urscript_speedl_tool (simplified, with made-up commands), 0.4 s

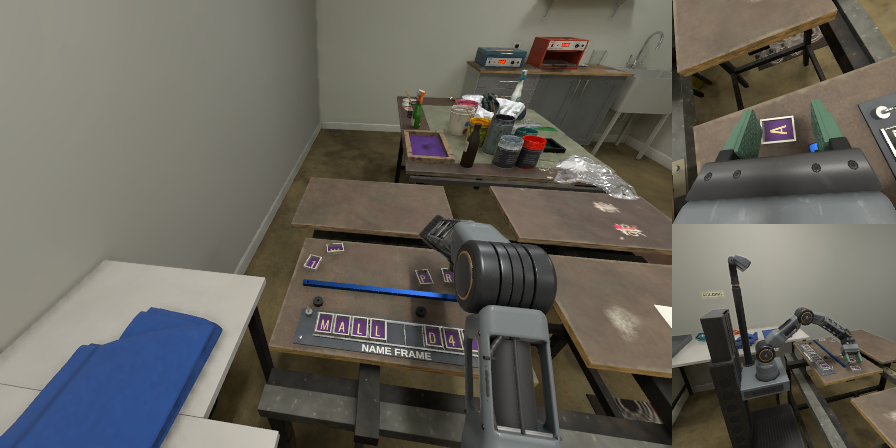R 398 565 500, 75 60 -26, -32 0 -95, 61. Base. Head 9 37. Camera 628, 0 61 79, 100 0 0

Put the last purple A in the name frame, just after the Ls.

speedl(in_tool([-0.007, -0.037, 0.014, -0.04, -0.01, 0.02]), a=5)
rq_move(88)
set_base([0.000, 0.000, 0.000])
set_head([0.00, 0.00])
